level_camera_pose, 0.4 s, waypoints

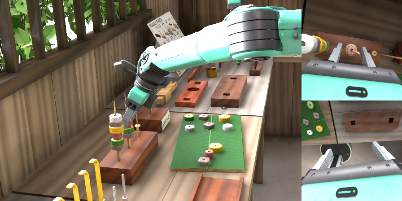R 298 299 1685, 0 100 0, 17 0 99, 110. L -97 473 1214, -48 87 14, 29 0 96, 51. Camera 608, -2 32 95, 100 6 0
R575575671500600500517500599110 L476618553452587514529500596051

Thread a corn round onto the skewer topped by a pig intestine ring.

L483618552452587514528500596051
